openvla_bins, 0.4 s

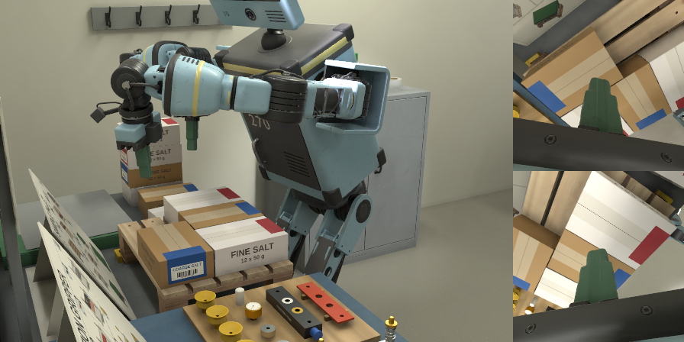R -162 -64 1449, -3 99 17, 34 -15 93, 0. L -240 1 1249, 5 90 44, 34 -43 84, 0. Base. Camera 1453, -1 -95 -31

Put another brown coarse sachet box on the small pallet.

128 128 128 128 128 128 0 128 128 128 128 128 128 1 103 126 86
